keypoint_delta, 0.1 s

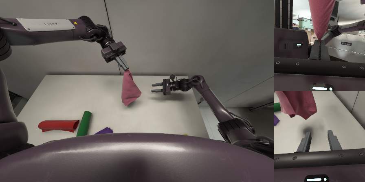R 122 585 387, -90 41 16, 17 1 98, 41. L -54 326 333, 59 37 -71, 77 0 64, 2. Base. Head 0 58. Camera 1640, 0 85 52, 100 0 0

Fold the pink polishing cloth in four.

R500500500 L509500507485499485475499485 B500500500 E500500
